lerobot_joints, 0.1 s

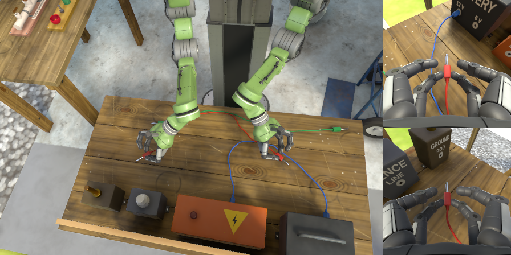R joints -12 -22 54 76 103 102 -69, 545 -280 95, 45 -63 -64, -75 -65 11, 32, tips 18 -24 131, 18 24 131, -18 14 147, -18 -13 147. L joints -25 -39 69 77 101 110 -58, 485 202 95, 47 54 -70, 76 -65 2, 31, tips 18 24 131, 18 -24 130, -18 -13 148, -18 14 148. Torso joints 739. Base. Camera 844 59 1041, -40 -18 -90, -17 98 -12
{"right_j1.pos": -12.1, "right_j2.pos": -21.7, "right_j3.pos": 53.8, "right_j4.pos": 76.0, "right_j5.pos": 103.0, "right_j6.pos": 102.0, "right_j7.pos": -69.0, "right_grip.pos": 25, "right_thumb_x.pos": 18.4, "right_thumb_y.pos": -23.6, "right_thumb_z.pos": 130.6, "right_index_x.pos": 18.4, "right_index_y.pos": 23.9, "right_index_z.pos": 130.7, "right_middle_x.pos": -18.4, "right_middle_y.pos": 13.6, "right_middle_z.pos": 147.4, "right_ring_x.pos": -18.4, "right_ring_y.pos": -13.5, "right_ring_z.pos": 147.4, "left_j1.pos": -24.6, "left_j2.pos": -38.6, "left_j3.pos": 68.9, "left_j4.pos": 76.5, "left_j5.pos": 101.1, "left_j6.pos": 109.8, "left_j7.pos": -57.5, "left_grip.pos": 25, "left_thumb_x.pos": 18.4, "left_thumb_y.pos": 23.9, "left_thumb_z.pos": 130.5, "left_index_x.pos": 18.4, "left_index_y.pos": -23.6, "left_index_z.pos": 130.4, "left_middle_x.pos": -18.4, "left_middle_y.pos": -13.1, "left_middle_z.pos": 147.6, "left_ring_x.pos": -18.4, "left_ring_y.pos": 14.0, "left_ring_z.pos": 148.2, "t1.pos": 738.7, "forward.pos": 0.0, "left.pos": 0.0, "turn_left.pos": 0.0}

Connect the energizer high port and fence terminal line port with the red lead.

{"right_j1.pos": -11.3, "right_j2.pos": -24.5, "right_j3.pos": 54.3, "right_j4.pos": 79.2, "right_j5.pos": 108.6, "right_j6.pos": 96.0, "right_j7.pos": -74.2, "right_grip.pos": 25, "right_thumb_x.pos": 18.4, "right_thumb_y.pos": -23.7, "right_thumb_z.pos": 130.6, "right_index_x.pos": 18.4, "right_index_y.pos": 24.0, "right_index_z.pos": 130.6, "right_middle_x.pos": -18.4, "right_middle_y.pos": -0.2, "right_middle_z.pos": 142.3, "right_ring_x.pos": -18.4, "right_ring_y.pos": 0.2, "right_ring_z.pos": 142.2, "left_j1.pos": -28.6, "left_j2.pos": -36.9, "left_j3.pos": 68.2, "left_j4.pos": 76.5, "left_j5.pos": 104.7, "left_j6.pos": 106.0, "left_j7.pos": -59.5, "left_grip.pos": 25, "left_thumb_x.pos": 18.4, "left_thumb_y.pos": 23.4, "left_thumb_z.pos": 130.2, "left_index_x.pos": 18.4, "left_index_y.pos": -23.7, "left_index_z.pos": 130.8, "left_middle_x.pos": -18.4, "left_middle_y.pos": -0.8, "left_middle_z.pos": 143.4, "left_ring_x.pos": -18.4, "left_ring_y.pos": 0.4, "left_ring_z.pos": 143.3, "t1.pos": 738.7, "forward.pos": 0.0, "left.pos": -0.1, "turn_left.pos": 0.0}
